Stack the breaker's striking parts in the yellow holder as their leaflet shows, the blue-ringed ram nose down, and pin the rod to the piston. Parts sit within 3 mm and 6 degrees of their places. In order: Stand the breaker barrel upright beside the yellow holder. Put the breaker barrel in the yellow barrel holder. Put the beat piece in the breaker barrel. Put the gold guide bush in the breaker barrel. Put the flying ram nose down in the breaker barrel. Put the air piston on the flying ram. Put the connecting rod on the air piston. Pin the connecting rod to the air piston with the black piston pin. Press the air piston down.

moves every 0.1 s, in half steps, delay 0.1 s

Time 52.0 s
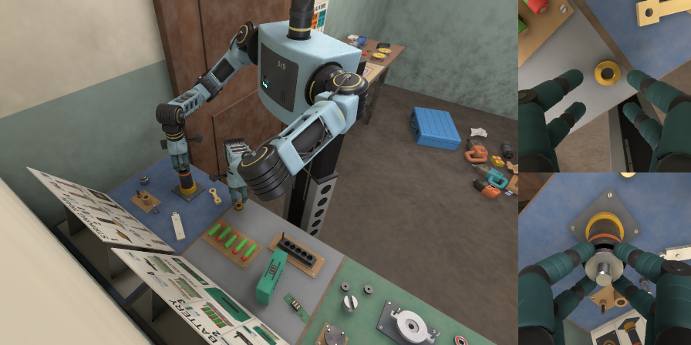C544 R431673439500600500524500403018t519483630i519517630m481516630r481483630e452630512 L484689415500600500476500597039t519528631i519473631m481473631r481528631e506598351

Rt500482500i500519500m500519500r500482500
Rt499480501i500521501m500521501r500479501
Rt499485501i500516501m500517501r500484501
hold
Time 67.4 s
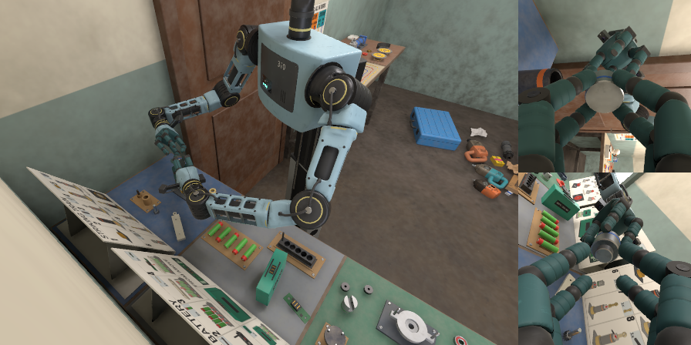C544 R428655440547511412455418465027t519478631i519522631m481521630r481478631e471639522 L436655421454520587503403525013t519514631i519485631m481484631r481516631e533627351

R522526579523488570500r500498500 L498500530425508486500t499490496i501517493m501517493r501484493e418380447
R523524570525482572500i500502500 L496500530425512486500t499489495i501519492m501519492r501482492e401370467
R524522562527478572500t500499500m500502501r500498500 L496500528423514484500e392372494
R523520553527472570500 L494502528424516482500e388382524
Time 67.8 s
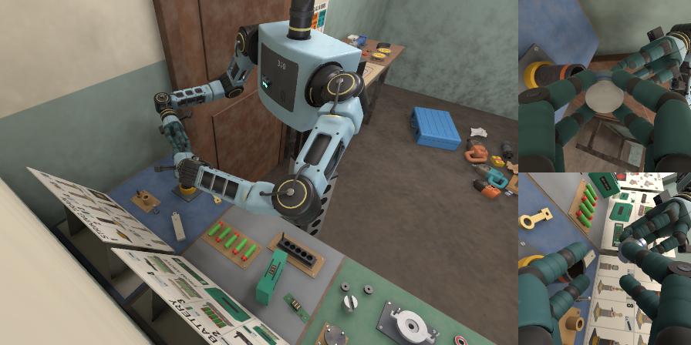C544 R431661453543542420493413451031t519476631i519524631m481524631r481476631e475635535 L436657426463558572499422562013t519514630i519485631m481484631r481515630e519608345

R524518549529470568500i500501500r500499500 L492502527424516480500e391400550
R524516546530466566500 L490504531424518478500e391412577
R523516543530462564500t500499500i500501500 L491506535426520476500
R525518542532458561500 L491510539427522474500
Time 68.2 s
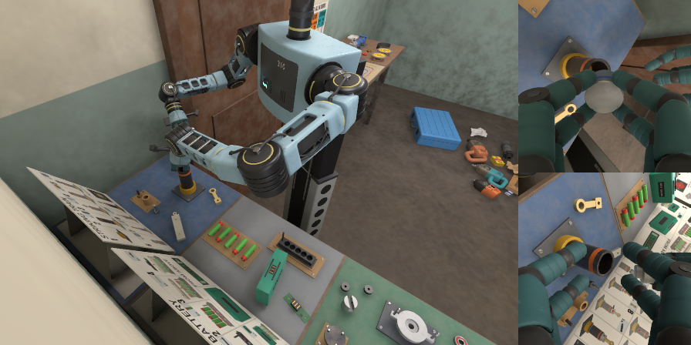C544 R435665461534570437536428440033t519476631i519525631m481525631r481475631e476629544 L434659430478587543500455589013t519514630i519485631m481484631r481515630e501593356

R525518542535456557500r500499500 L490514543429522475500
R525520540535454553500 L490522545437522474500
R525522540538452551500t500499500i500501500m500501500 L492528543447520475500
R527524540540450548500 L498530534464514483500
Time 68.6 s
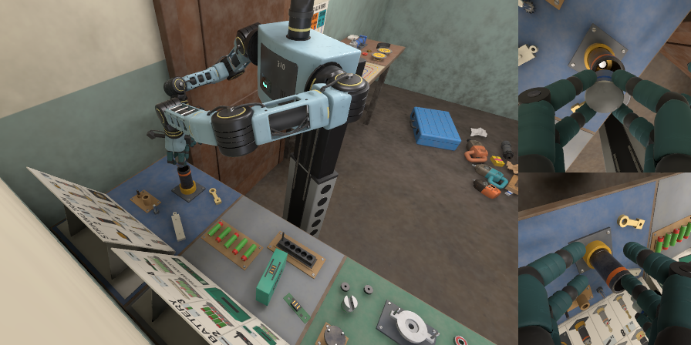C544 R438669469522589460570458442034t519475631i519525631m481525631r481475631e474622550 L432663436495599509508491599013t519514630i519485631m481484631r481515630e488588380

R529526540541448544500r500499500 L503528521479508489500
R527530538541448538500 L507520509
R526532534542452534500 L506510503t499493498i501513495m501513495r501488496
R521530527535460525500 Li501513495m501513495
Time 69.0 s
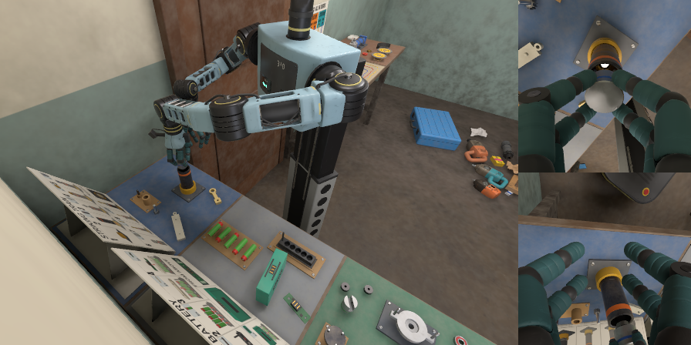C544 R442674476507599487591489460036t519474631i519526631m481526631r481474631e470617552 L432667438501600500511500599013t519514630i519485631m481484631r481515630e486590389

R514524518526470517500 Li501513495m501513495
R509516509515482510500 Li501513495m501513495r501488495
hold
hold
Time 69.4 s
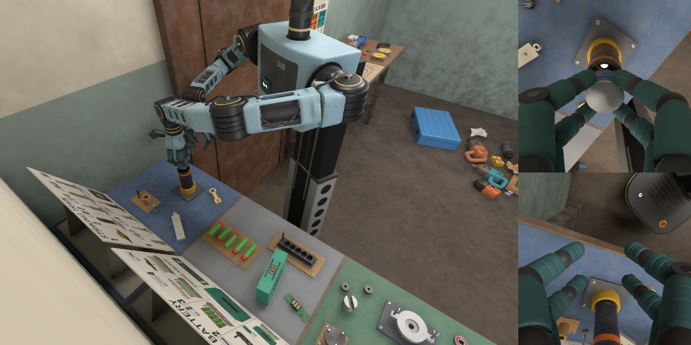C544 R443678479500600499596500472036t519474631i519526631m481526631r481474631e469618551 L432668439500600500511500599013t519515631i519485631m481484631r481516631e486590390

R504498499502500500500
hold
hold
hold
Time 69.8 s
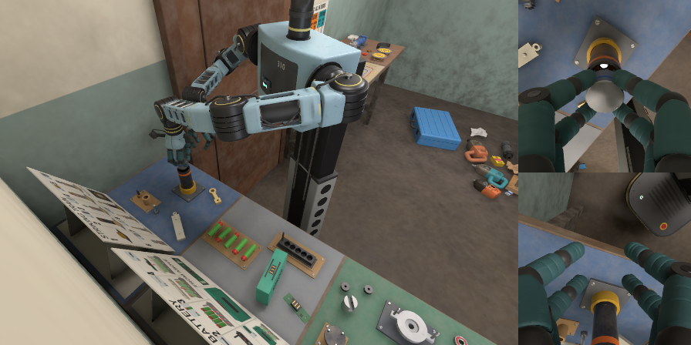C544 R443678479500600500596500473036t519474631i519526631m481526631r481474631e469618550 L432668439500600500511500599013t519515631i519485631m481484631r481516631e486590390

L504500499
L504504499
L504508499
L504510499
L504510499
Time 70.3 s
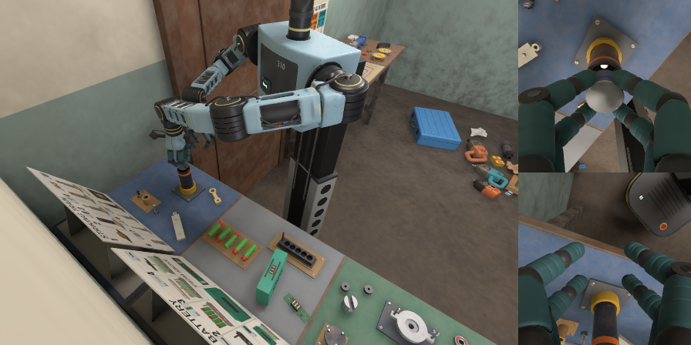C544 R443678479500600500596500472036t519474631i519526631m481526631r481474631e469618550 L432669439501600500511500599013t519515631i519485631m481484631r481516631e486591390

L504512499
L504512499
L504512499
L504510499
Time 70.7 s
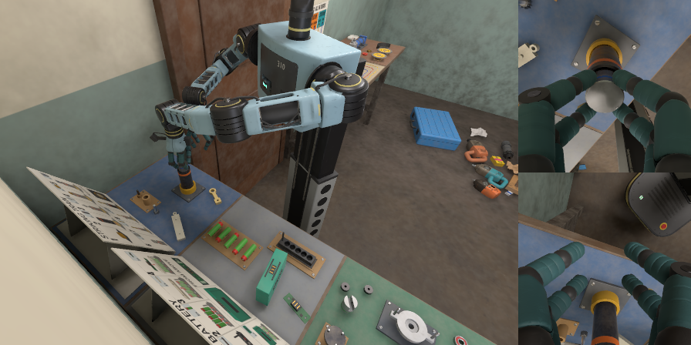C544 R443678479500600500596500472036t519474631i519526631m481526631r481474631e469618550 L432671439500600500511500599013t519515631i519485631m481484631r481516631e487592391

L504512499t499491497i501514494m501515494r501486494
L504508499t499490496i501516493m501517493r501484493
Lt499489496i501518492m501519492r501482492
Lt500494498i501509497m501510497r501491497
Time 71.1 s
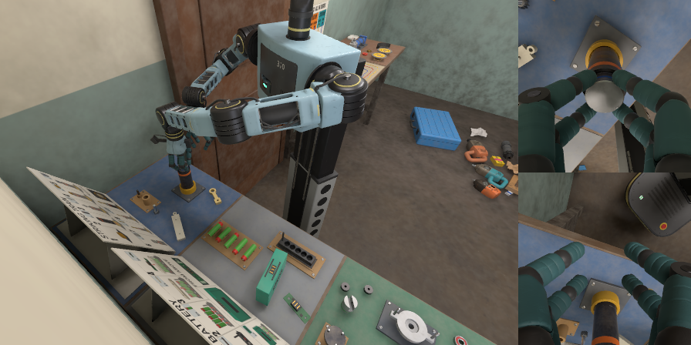C544 R443678479500600500596500472036t519474631i519526631m481526631r481474631e469618550 L432673439501600500511500599013t519514631i519485631m481485631r481516630e487594391

Lt500501500i500499500m500499500r500501500
Lt500503500i500498500m500497500r500502500
Lt500504500i500496500m500496500r500504500
Lt499511500i500490500m500490500r500510500
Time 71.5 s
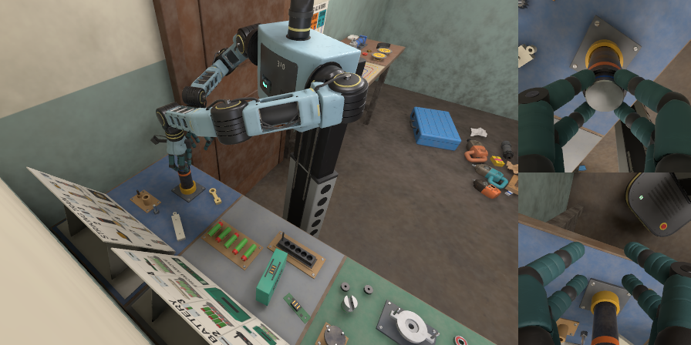C544 R443678479500600500596500472036t519474631i519526631m481526631r481474631e469618550 L432673439500600500511500599018t519517631i519483631m481482631r481518631e487594391

Lt500522500i500479500m500479500r500521500
Lt500518500m500482500r500517500
Li500487500r500512500
hold
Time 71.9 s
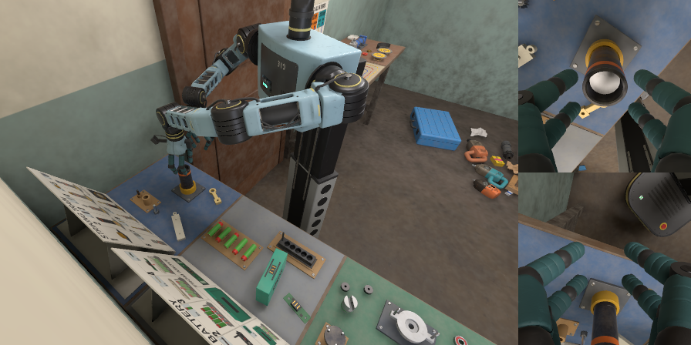C544 R443678479500600500596500472036t519474631i519526631m481526631r481474631e469618550 L432673439501600500511500599057t519537631i519464631m481464631r481536631e487594391

hold
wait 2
R495500493498492502500 L502484498
R484500484494482501500t500501500i500499500m500499500r500501500 L502470496
R466500467489464505500 L505464480500498500500
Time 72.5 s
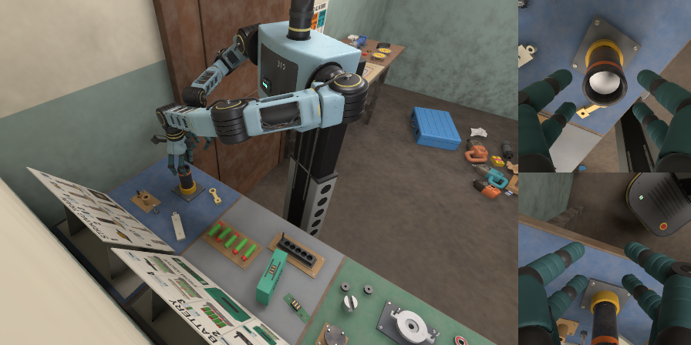C544 R443678478500600499597500475036t519474631i519526631m481526631r481474631e468618550 L432672439500600500511500599059t519538631i519462631m481462631r481538631e487592391

R449500455487448506500m500498500 L508472457500494500500t500499500i500502500m500502500r500498500
R440500446485436510500m500499500 L518482424500490500500i500501500m500501500r500499500
R439500444482430514500r500501500 L528488397500486500500i500502500m500502500r500498500
R441500444482428516500 L542494380500482500500i500501500m500501500r500499500
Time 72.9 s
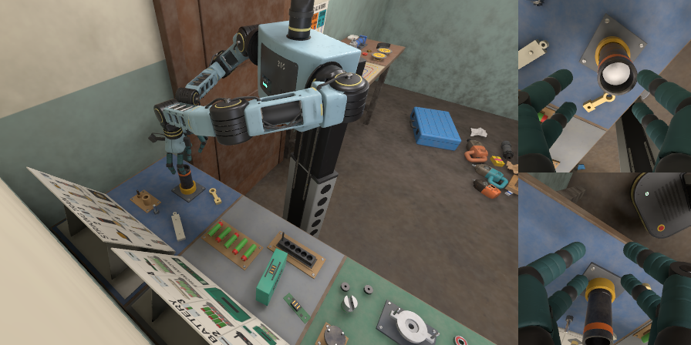C544 R434678471498600492600502504034t519475631i519525631m481524631r481475631e464621545 L433668431500600500507500600058t519537631i519463631m481463631r481537631e488589379

R444498448481426520500 L553496374500480500500t500499500i500502500m500502500r500498500
R450498453481426520500 L565500375500476498500i500501500m500501500r500499500
R453498458483426524500t500501500i500499500m500498500r500501500 L572500378500474498500i500502500m500502500r500498500
R455498460483428526500m500500499 L578504381500472498500i500501500m500501500r500499500
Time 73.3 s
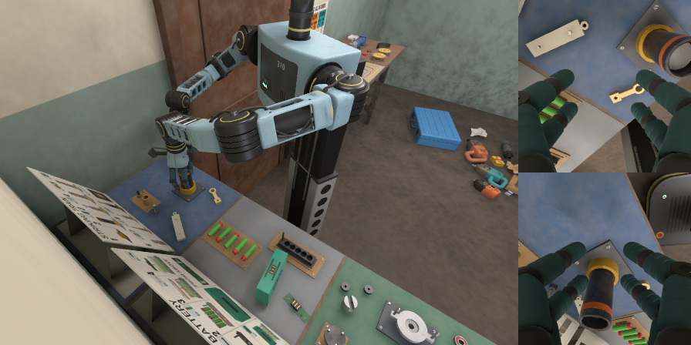C544 R424678462495598480589514544034t519475631i519525631m481524631r481475631e460621542 L441668410499600500495500600056t519536631i519464631m481464631r481536631e496585360

R455498462484428528500 L582504384500472498500t500499500i500502500m500502500r500498500
R457500462484428530500m500501500 L587506386500470498500i500500499m500501500r500500499
R459500462486430530500m500500501 L591508389500468498500i500501500r500499500
R460500465485430534500 L593508391498466498500t500499500e594482428
